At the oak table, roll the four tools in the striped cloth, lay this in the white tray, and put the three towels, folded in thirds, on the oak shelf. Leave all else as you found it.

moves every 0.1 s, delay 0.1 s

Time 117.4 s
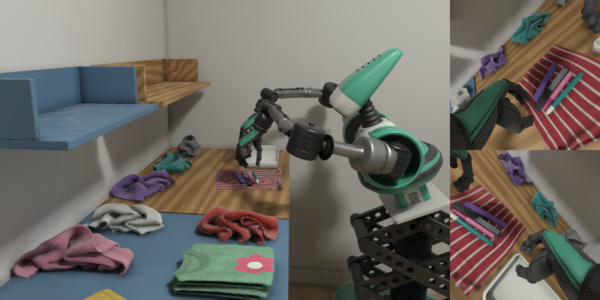C514 R529606695517599502402517489030t515524624i524569625m507569625r490541566l479539560e621557736 L525608635517598496596483476030t515476624i524431625m506431625r490460566l478461559e558569547

L498501506500497500500t500495499m500503499r500500499
L495503513500494501500t500499500i500501500m500501500r500500501
L491505519500491502500t500494499i500502499m500503499r500500499
L489506524500489503500t500501500i500500501m500499500r500500501
L488506526500488503500i500499500e498496534
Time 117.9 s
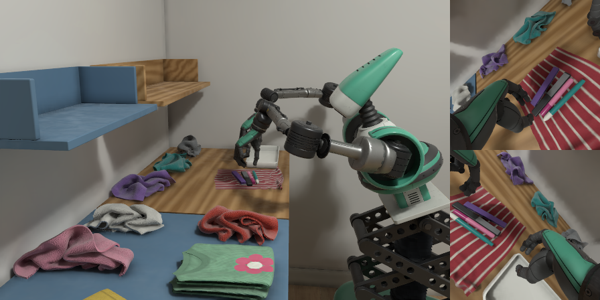C514 R530606695517599502402517489030t515524624i524569625m507569625r490541566l479539560e621557736 L523610640516599497597484484025t515473624i524433625m506433625r490460566l478461559e557569554

L487506528500488503500t500503501
L487506528500488504500m500500501
L487507528500487504500
L488506527500487503500
L488506526500488503500
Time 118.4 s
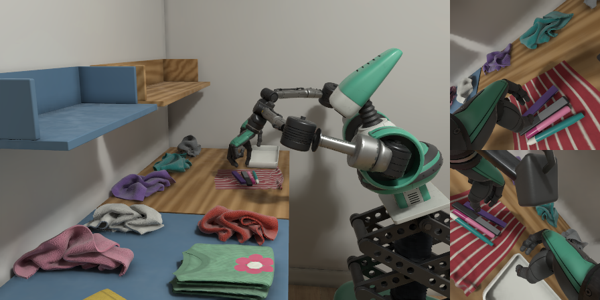C514 R529606695517599502402517489030t515524624i524569625m507569625r490541566l479539560e621557736 L516613655511599500599489506027t515474624i524432625m506432625r490460567l478461559e556568573

L489507524500490503500
L492509518500492503500
L495512512500495502500
L497513506501497501500
L499512502e498511502
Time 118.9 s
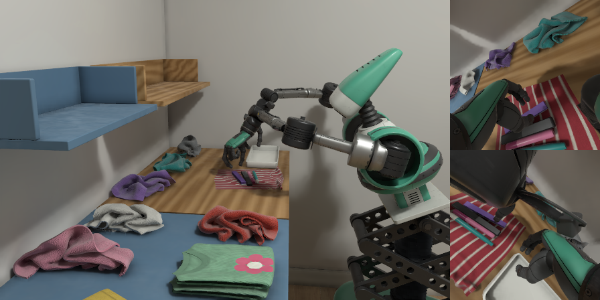C514 R530606695517599502402517489030t515524624i524569625m507569625r490541566l479539560e621557736 L511618666507600501597493523027t515474624i524432625m506432626r490460567l478461559e560572590

L500508500e498509498
L500505500e499505499
Le500502500
hold
hold
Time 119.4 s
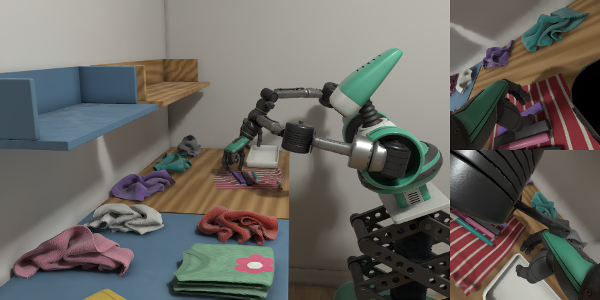C514 R530606695517599502402517489030t515524624i524569625m507569625r490541566l479539560e621556736 L510622667507600502597493524027t515474624i524432625m506432626r490460567l478461559e559575590

hold
L501500499
L501501499499500501500
L501502500499500502500
L501504501500500502500
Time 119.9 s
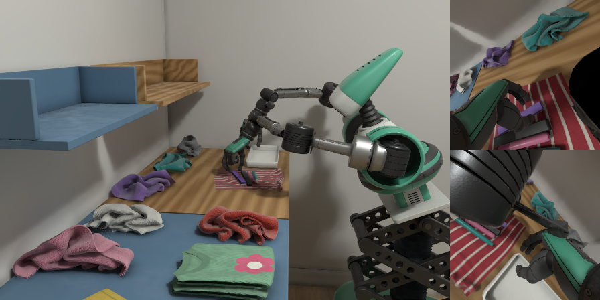C514 R529606695517599502402517489030t515524624i524569625m507569625r490541566l479539560e621556736 L510623666506600501597494524027t515474624i524432625m506432626r490460567l478461559e559575590

L501506500500500503500
L501507499499500503500
L500506500499500503500
L501505500499500502500
L501504500499500502500e499508500
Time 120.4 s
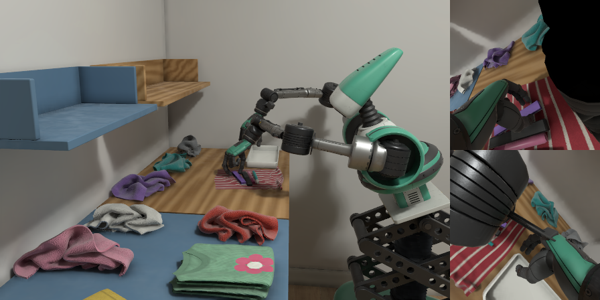C514 R529606695517599502402517489030t515524624i524569625m507569625r490541566l479539560e621556736 L510626666501600500597499524027t515474624i524432625m506432626r490460567l478461559e559577590

Le499508499
hold
hold
hold
L500500500t500495500i500504501m500506500
hold
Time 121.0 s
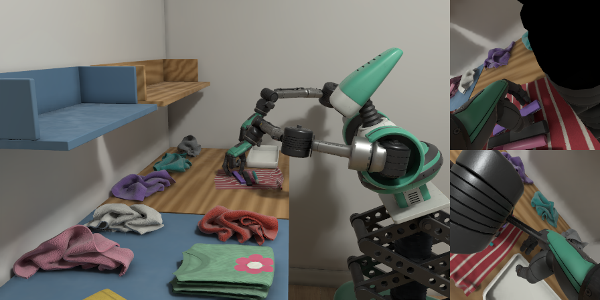C514 R530606695517599502402517489030t515524624i524569625m507569625r490541566l479539560e621556736 L511627666500600500597500524027t515474624i524432625m506433626r490460567l478461559e559579590

Lt500495500i500505500m500506500
L501500500t500495500i500507500m500506500
Lt500501500i500506500m500501500
Li500506500m500500499
Lt501492498i500502499m500504498r500500499
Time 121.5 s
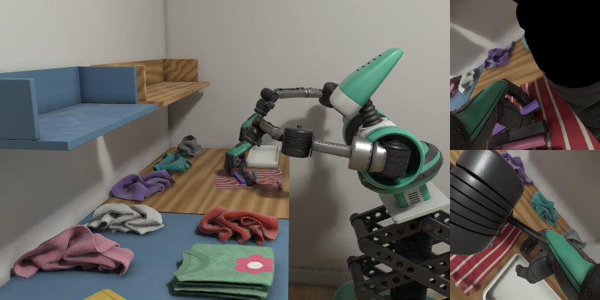C514 R530606695517599502402517489030t515524624i524569625m507569625r490541566l479539560e621556736 L511627666500600500597500524017t515472625i524440626m507439626r490460567l478461559e559579590

Lt501484496i499503498m499507497r500500497l501500498
Lt502480494i499504497m499508497
Lt501483495i499506498r500500497l501500497
Li499507498m500508497r500500497
Lt501486496r500500497l501500498
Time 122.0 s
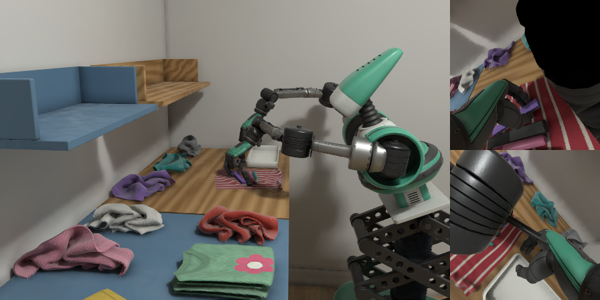C514 R530606695517599502402517489030t515524624i524569625m507569625r490541566l479539560e621556736 L511627666500600500597500524013t515468624i524439625m506440625r490460563l479461557e559579590

Lr500500497l500500498
hold
Lr500500497l500500498
hold
Lr500499498l500499498
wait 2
L501500500500502500500r499499499l500499499
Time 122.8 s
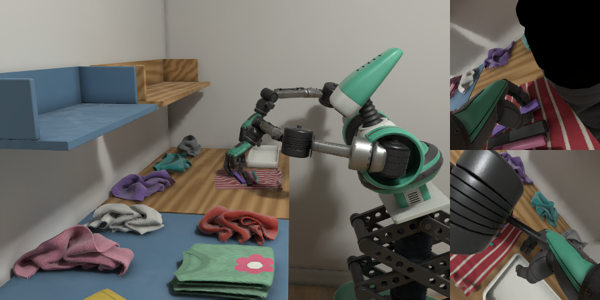C514 R530606695517599502402517489030t515524624i524569625m507569625r490541566l479539560e621556736 L511627666500600500597500524013t515468624i524440625m507440625r490459558l479460552e559579590

L503500500500504500500
L505499500500507500500
L506499500500509500500r500499499l500499499
L506499500500509500500
L506499500500509500500
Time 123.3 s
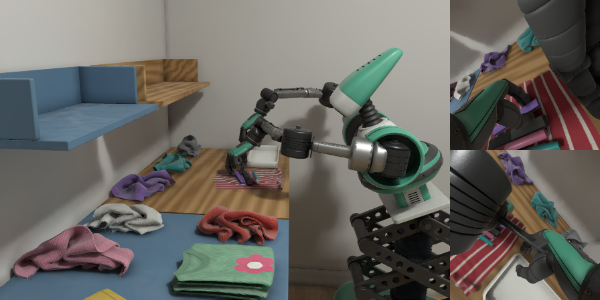C514 R530606695517599502402517489030t515524624i524569625m507569625r490541566l479539560e621556736 L512627666500600499599500514013t515468624i524440625m507440625r490458557l478458551e558579587

L506499500500509500500
L506499500501509500500
L505499500501507500500
L504500500500505500500
hold
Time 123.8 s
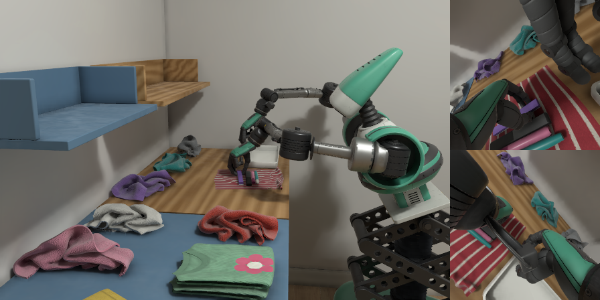C514 R529606695517599502402517489030t515524624i524569625m507569625r490541566l479539560e621556736 L515626666499600500600501499013t515468624i524440625m507440625r490458556l478458551e556579581

hold
hold
L500497499
L500494499
L500490500
L500488500
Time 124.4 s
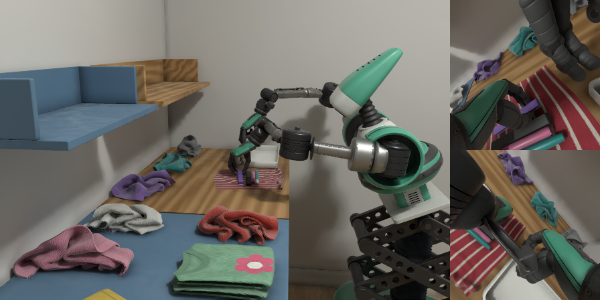C514 R529606695517599502402517489030t515524624i524569625m507569625r490541566l479539560e621556736 L516626666500600500600500498013t515468624i524440625m507440625r490458556l478458551e556579581

L502489500
L504491500
L508495499
L512498499
L513499499
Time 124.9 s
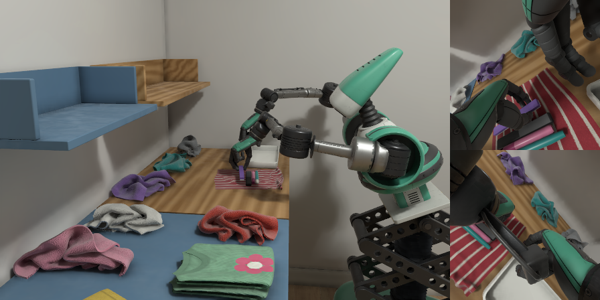C514 R530606695517599502402517489030t515524624i524569625m507569625r490541566l479539560e621556736 L517621666499600500600501498013t515468624i524440625m507440625r490458556l478458551e556577581

L513499499
L510499499
L508500500500501499500
hold
hold
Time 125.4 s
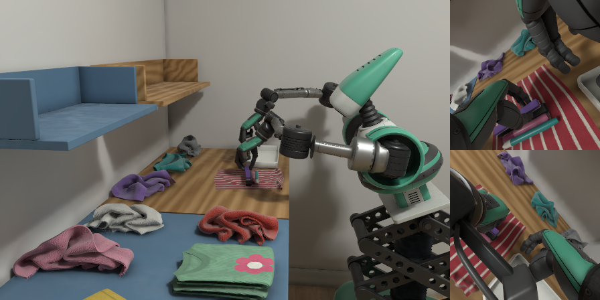C514 R530606695517599502402517489030t515524624i524569625m507569625r490541566l479539560e621556736 L523621666500600500600500497013t515468624i524440625m507440625r490458556l478458551e556577579

hold
L502500500t500486496m499509496r500499499
L503500500500502500500e500496499
L505501501500503500500
L505501501500504500500
L504503500
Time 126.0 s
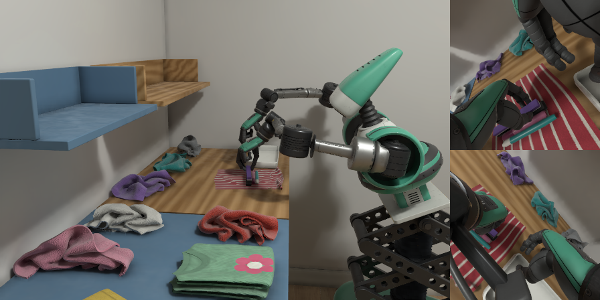C514 R529606695517599502402517489030t515524624i524569625m507569625r490541566l479539560e621557736 L524621666500600500600500495013t515468624i524440625m506441625r490457556l478458551e556576579

L502505500
L501505500
L501503500
hold
hold
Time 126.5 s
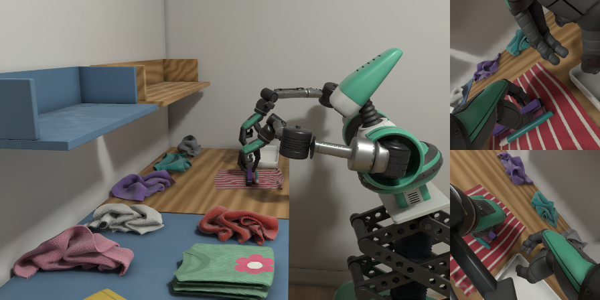C514 R529606695517599502402517489030t515524624i524569625m507569625r490541566l479539560e621557736 L525623666500600500600500492013t515468624i524440625m506441625r490457556l478458551e556577578

L500500500
hold
hold
hold
Lt500492498i499503499m500504498
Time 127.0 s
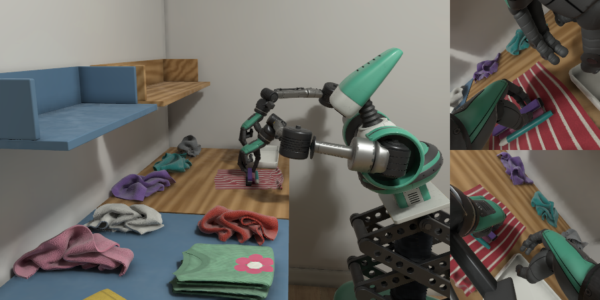C514 R530606695517599502402517489030t515524624i524569625m507569625r490541566l479539560e621556736 L525623666500600500600500492013t515468624i524440625m506441625r490457556l478458551e556577578

Lt500499500i500501500m500501500
Lt500501500i500499500m500499500
Lt500501500i500498500m500498500
Lt500501500i500498500m500498500
Lt500502500i500497500m500498500
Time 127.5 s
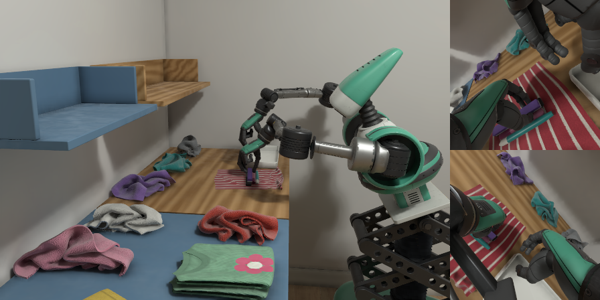C514 R530606695517599502402517489030t515524624i524569625m507569625r490541566l479539560e621557736 L525623666500600500600500492017t515471625i524439626m506439625r490457556l478458551e556577578

Lt500507500i500493500m500492500r500501502l500501501
Lr500502506l501502505
Lt500504500m500495500r500501504l500502504
Lt500500499r500502504l501502504
Lr500501505l501501504
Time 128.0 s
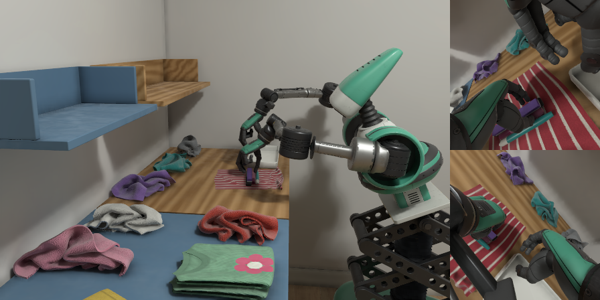C514 R530606695517599502402517489030t515524624i524569625m507569625r490541566l479539560e621556736 L525624666500600500600500492031t515477625i524431626m506431625r490459560l478460554e556577578

Lt500499500
Lr500499503l500500503
Lr500500502
Lr500500501
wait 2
L500497500
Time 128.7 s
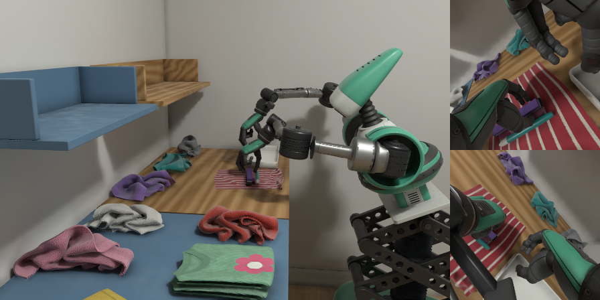C514 R530606695517599502402517489030t515524624i524569625m507569625r490541566l479539560e621556736 L525624666500600500600500492030t515476625i524431626m506431625r490460566l478461559e556577578

L500493500
L500487500
L500484499
L498483496500501500500
L493484492
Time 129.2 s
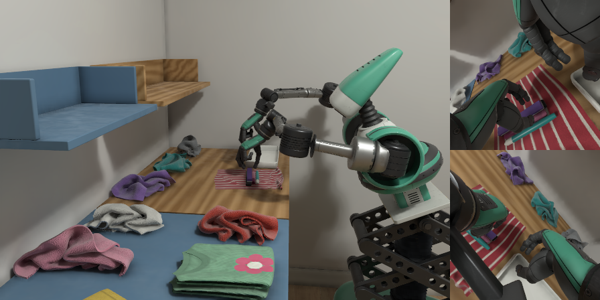C514 R530606695517599502402517489030t515524624i524569625m507569625r490541566l479539560e621556736 L525618666500600500600500492030t515476625i524431626m506431625r490460566l478461559e556575578

L486489484500501500500
L480494477500502500500
L476497472e497500474
L475498470500502500500e498499473
L475498470500502500500e499500474
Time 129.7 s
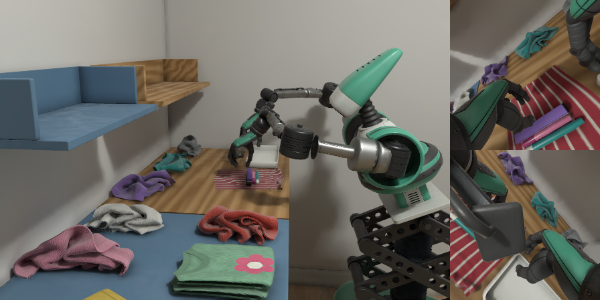C514 R529606695517599502402517489030t515524624i524569625m507569625r490541566l479539560e621557736 L516614656500600500599500490030t515476625i524431626m506431625r490460566l478461559e555574570

L475499471500502500500e500502475
L475499471500502500500
L477499473500502500500
L482499479
L489498487500501501500
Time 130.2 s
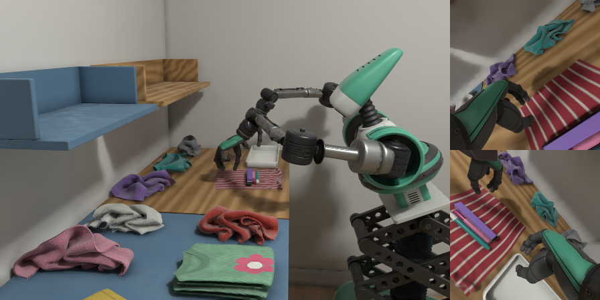C514 R529606695517599502402517489030t515524624i524569625m507569625r490541566l479539560e621556736 L503614641500600500599500486030t515476625i524431626m506431625r490460566l478461559e555575557

L495499494
L499499498
hold
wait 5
R502501496499500500500 L506499500500501499500
R505502492498500500500 L514498500501502499500
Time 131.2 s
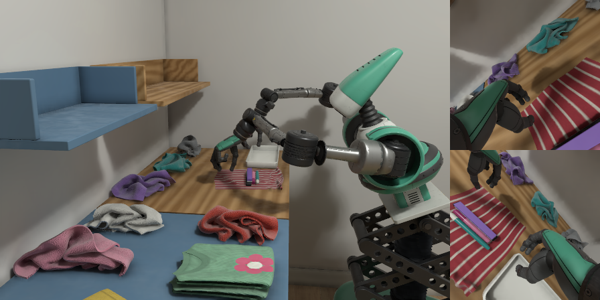C514 R530606695517599502402517489030t515524624i524569625m507569625r490541566l479539560e621556736 L501613639500600500599500485030t515476625i524431626m506431625r490460566l478461559e555576554

R509503485497500501500 L525498500503503498500
R513504480496499502500 L533498500503504497500e503499484
R515506477496499502500 L538498501503504497500e503498485
R515506476495499502500 L540497501504504497500e503500486
R515506476495499503500 L540497501504505496500e503501486
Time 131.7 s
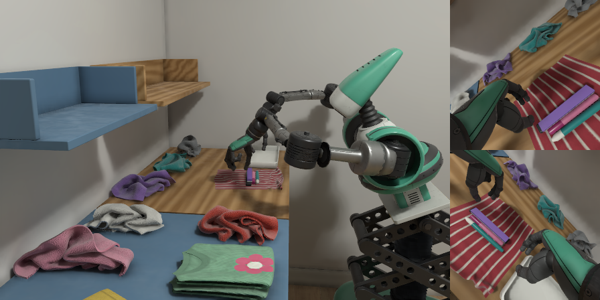C514 R535609685514599496402514487030t515524624i524569625m507569625r490541566l479539560e624558737 L517613639503600505598498479030t515476625i524431626m506431625r490460566l478461559e556576548

R515506476495499503500 L540497501504505496500e503502488
R515507476495499502500 L540498501504505497500e503501489
R514507477495499502500 L538499501504505497500
R513510481496499501500 L533503501503504497500
R510513485497500501500 L525507501502503497500
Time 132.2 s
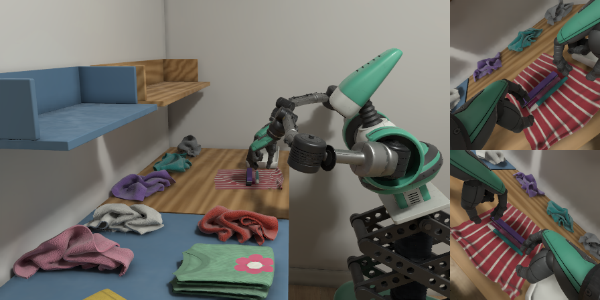C514 R542612674510599488402509485030t515524624i524569625m507569625r490541566l479539560e626560739 L536612640509599511596495471030t515476625i524431626m506431625r490460566l478461559e558576542

R506517492 L516514500
R504520497 L508520500
R502520499 L504521500
R502519500 L502518499
R501515500 L501515499
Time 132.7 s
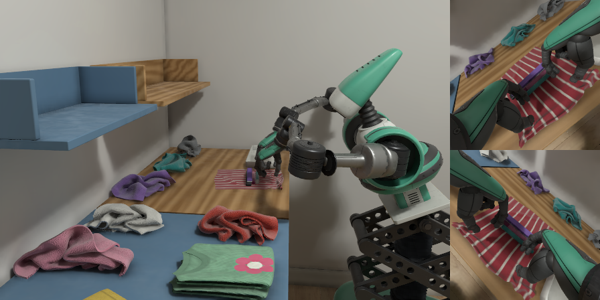C514 R545622669510598486402507484030t515524624i524569625m507569625r490541566l479539560e626562740 L544621640512599512595493468030t515476625i524431626m506431625r490460566l478461559e558581540

R501512500 L501512500e500503499
R500508500 L500508500e501499499
R500505500e499505502 L500504500e501500499
L500502500
R501501500
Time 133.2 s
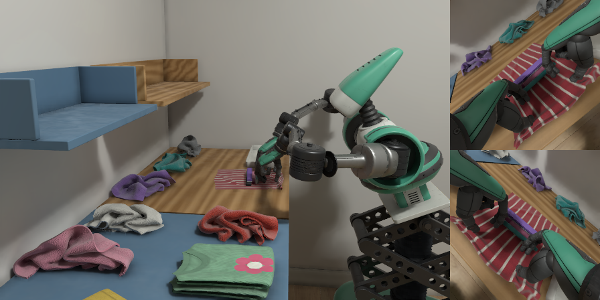C514 R545627669510598486402507484030t515524624i524569625m507569625r490541566l479539560e625564740 L544625640512599512595493468030t515476625i524431626m506431625r490460566l478461559e558582539

hold
hold
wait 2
R499500500 L499499500
R497500500 L497499500
R495499501 L495500500
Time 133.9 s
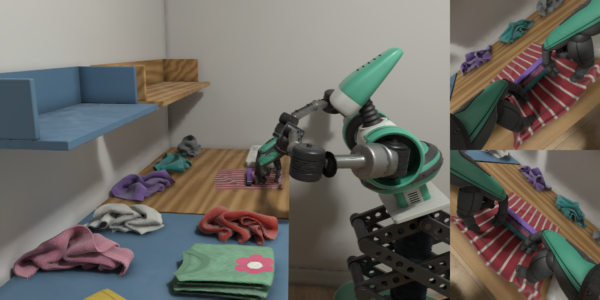C514 R545627669510598486402507484030t515524624i524569625m507569625r490541566l479539560e625564740 L543626640512599512595493468030t515476625i524431626m506431625r490460566l478461559e558583540

R493499501 L493500501
R492499501 L492500501
R492500501 L492500501
R492500501 L492500501m500499500
R491500501 L492501501
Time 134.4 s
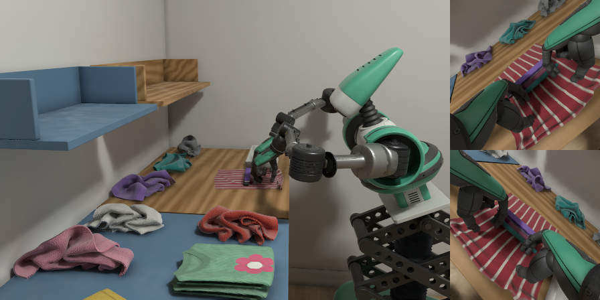C514 R541627670510598486402507484030t515524624i524569625m507569625r490541566l479539560e623563739 L539625640511599512595493468030t515476625i524431626m506432625r490460566l478461559e558583540

R491500501 L492501501
R492500502m499501501 L492501501
R492500502 L492501501m500498501
R492500502 L491501501
R492500501 L491501502m500498501
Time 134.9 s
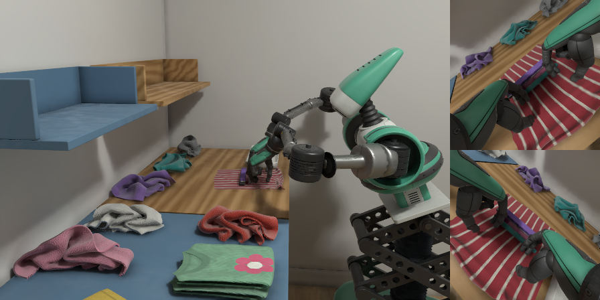C514 R537627671510598486402507484030t515524624i524569625m506569625r490541566l479539560e620562738 L536625641511599512595493468030t515476625i524431626m506432625r490460566l478461559e557583541

R492500501m500501500 L492501502
R494500501 L494501501m500498500
R496500500 L496501500
R498500500 L498500500
R499500500m501500500
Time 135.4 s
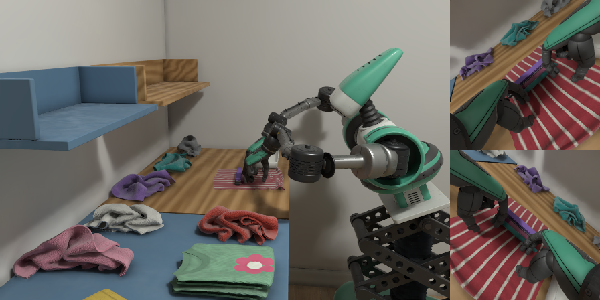C514 R534627671510599486402507484030t515524624i524569625m506570626r490541566l479539560e617561737 L532625641511599513595493468030t515476625i524431626m506431625r490460566l478461559e557584541

hold
hold
hold
hold
hold
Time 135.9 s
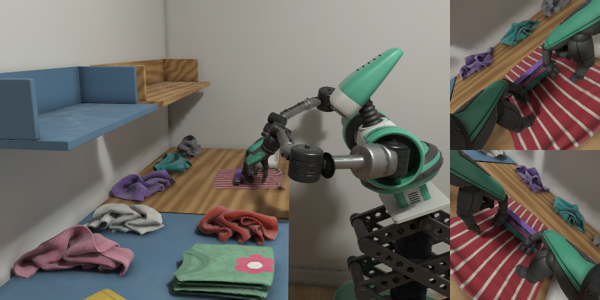C514 R534627671510599486402507484030t515524624i524569625m507570625r490541566l479539560e617561737 L532626641511599512595493468031t515476625i524431626m506430625r490460566l478461559e557584542

hold
Lm500500501
hold
R501498500 L501499500m500501500
R502496500 L502497500
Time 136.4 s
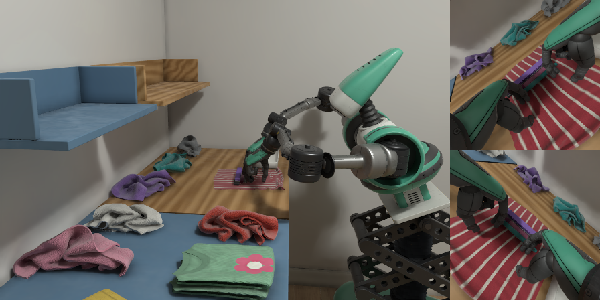C514 R534627671510599486402507484030t515524624i524569625m507570625r490541566l479539560e617561737 L532626641512599512595493468031t515476625i524431626m506430626r490460566l478461559e557584542

R504492499 L504492500
R506488499 L506487499
R504484500501500502500 L504484498500500502500e501489499
R499482502502501503500 L498482497499499503500
R492481505502502504500 L490481496498498504500
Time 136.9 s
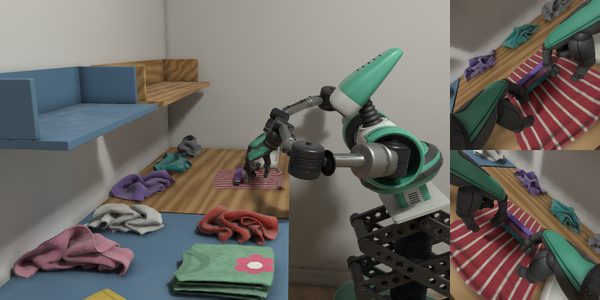C514 R535621671508599487401505484030t515524624i524569625m507570625r490541566l479539560e620561737 L533620641510599512595495468030t515476625i524431626m506430626r490460566l478461559e557581541

R484481507503502505500 L483481496497497505500
R477486508503502504500 L476486496497496505500
R469492509504502502500 L469493495497496503500
R464497511504502501500 L464498494497496502500
R462499511503501501500 L462499494496496501500e498496509
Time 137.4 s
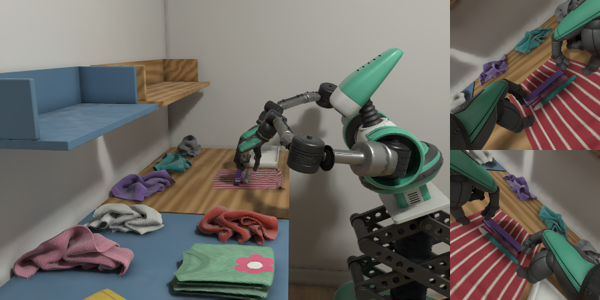C514 R523614676502600492401501488030t515524624i524569625m507570625r490541566l479539560e616557734 L521613638503600508597499475030t515476625i524431626m506430626r490460566l478461559e557577543

R462499511503501501500 L462499495496495501500e498495511
R462499511503501501500 L463499495497495502500e498497511
R463500510503501501500 L464501494497496502500
R465502510503501501500 L465502494497496501500
R470505508503501501500 L471506496498497501500
